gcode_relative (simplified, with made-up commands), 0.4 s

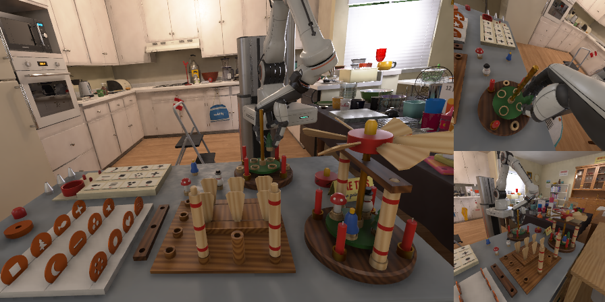R 464 -188 116, 8 -10 -99, -81 -59 -1, 18, tips 22 46 176, 34 85 178, 9 85 178, -15 61 79, -31 59 72. Base. Camera 1154 -481 371, -92 19 -35, 23 97 -8

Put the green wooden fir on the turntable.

G91 G1 X0.3 Y-0.5 Z-16.1 A-0.4 B0.4 C-0.4 S2.7
